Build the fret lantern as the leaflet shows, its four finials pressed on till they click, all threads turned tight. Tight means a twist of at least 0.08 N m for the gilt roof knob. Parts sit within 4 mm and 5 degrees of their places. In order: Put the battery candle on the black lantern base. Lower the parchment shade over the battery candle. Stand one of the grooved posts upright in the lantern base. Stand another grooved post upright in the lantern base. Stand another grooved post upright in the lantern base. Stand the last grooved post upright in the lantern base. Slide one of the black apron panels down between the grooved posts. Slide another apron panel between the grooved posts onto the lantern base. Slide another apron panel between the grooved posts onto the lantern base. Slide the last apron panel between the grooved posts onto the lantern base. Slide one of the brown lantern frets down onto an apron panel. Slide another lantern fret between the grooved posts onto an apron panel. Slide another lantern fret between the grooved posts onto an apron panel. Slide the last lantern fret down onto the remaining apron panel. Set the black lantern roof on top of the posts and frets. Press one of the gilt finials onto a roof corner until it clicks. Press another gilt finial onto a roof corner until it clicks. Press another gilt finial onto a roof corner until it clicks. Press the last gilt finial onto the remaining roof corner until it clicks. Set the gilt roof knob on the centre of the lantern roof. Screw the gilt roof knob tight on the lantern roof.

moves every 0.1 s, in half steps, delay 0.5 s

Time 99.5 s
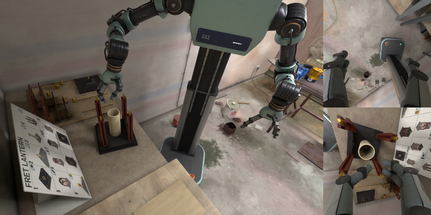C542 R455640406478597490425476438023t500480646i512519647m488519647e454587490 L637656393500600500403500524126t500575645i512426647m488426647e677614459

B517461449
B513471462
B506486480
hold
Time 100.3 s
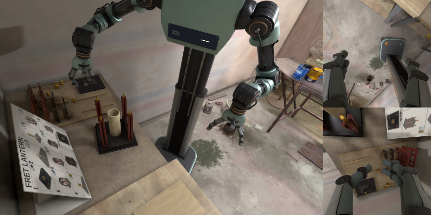C542 R415641432478597495413478456023t500480646i512519647m488519647e435586514 L590656381501600500410501544126t500575645i512426647m488426647e647615438

hold
hold
hold
hold
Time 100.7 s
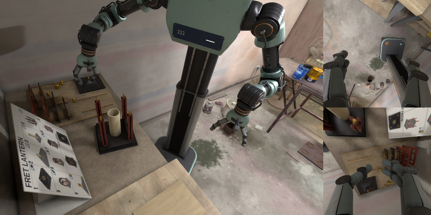C542 R421639433476597495414476455023t500480646i512519647m488519647e435586515 L596656381500600500410500544126t500575645i512426647m488426647e648614437

R492512502500498500500 L507500500
R468534505499498498500
R447558508498496497500
R434570510498494497500
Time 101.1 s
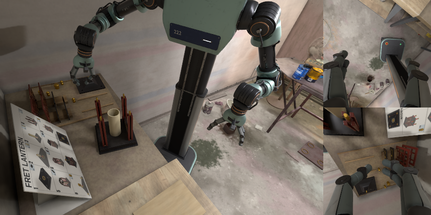C542 R417640433477597495413477456023t500480646i512519647m488519647e435586515 L592656381501600500410501544126t500575645i512426647m488426647e647614437

R430578511498494497500
R429582509498494497500
R431582508498494497500
R432586510498494497500
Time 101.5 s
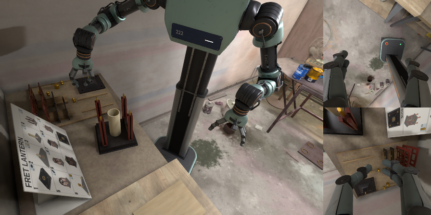C542 R414645433477597494414477455023t500480646i512519647m488519647e436587515 L593656381500600500410500544126t500575645i512426647m488426647e647615437

R441584509498496497500
R451574507497496499500
R466556506
R481538504498498501500
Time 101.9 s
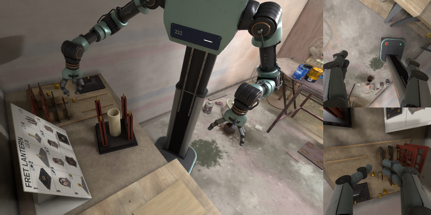C542 R399662435482598492415480451023t500480646i512519647m488519647e440594513 L593656381500600500410500544126t500575645i512426647m488426647e647615437

R494518501
hold
hold
hold
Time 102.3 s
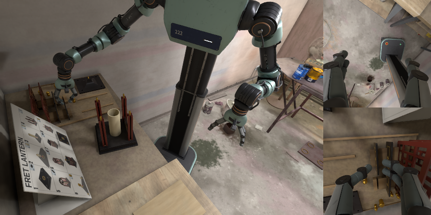C542 R386680436485598491416482448023t500480646i512519647m488519647e444603503 L593656381500600500410500544126t500575645i512426647m488426647e647614437

hold
hold
R499510503502500499500
R497524502t500504500i500496500m500495500
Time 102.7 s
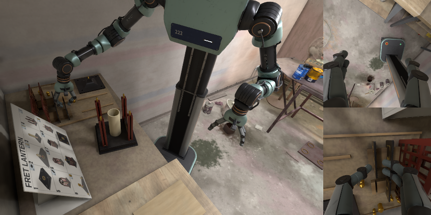C542 R385684436485598490417482448023t500480646i512519647m488519647e445605500 L593656381500600500410500544126t500575645i512426647m488426647e647614437

R498530501t500505500i500495500
R501530502t500505500i500495500m500494500
R501528502t500505500i500495500m500494500
R501524502t500505500i500495500m500494500
R501512502t500505500i500495500m500494500
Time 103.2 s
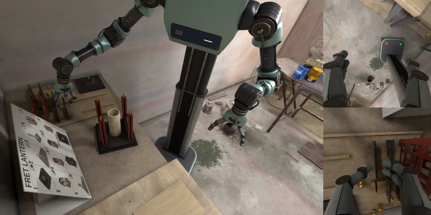C542 R384685437485598491417482448023t500480646i512519647m488519647e445606499 L593656381500600500410500544126t500575645i512426647m488426647e647615437

R503504501t500505500i500495500m500494500
R503500501t500503500i500495500m500497500
R503498501500502500500t500500499i500494500m500499499
Rt500504498i500497499m500496498
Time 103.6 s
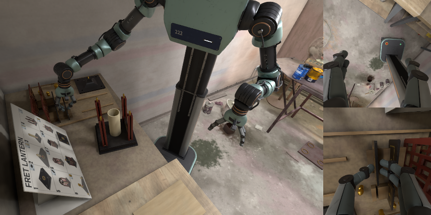C542 R384692436485598491417483448010t500486646i512514647m488512647e447608494 L593656381500600500410500544126t500575645i512426647m488426647e647615437

Rt500508497i500496497m500493497
R501496502t500511496i500495497m500492497
R501476502
R502452503t500509496i500494497m500492497
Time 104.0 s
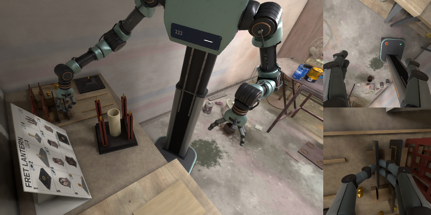C542 R384693437485598491417482448003t500489646i512509647m488509648e447609493 L593656381500600500410500544126t500575645i512426647m488426647e647614437

R503428501500498500500
R506412499500496500500
R515394494500492500500
R525382488500488500500
